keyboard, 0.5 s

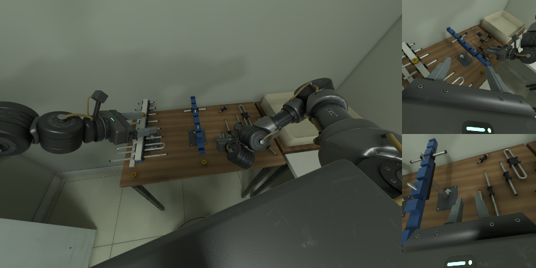R 108 558 411, -14 55 82, 99 0 17, 28. L -188 363 324, 59 53 61, 72 0 -70, 80. Base. Head -21 53. Camera 684, 0 80 60, 100 0 0

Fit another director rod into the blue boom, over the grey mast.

R> d37 f66 s29 k2
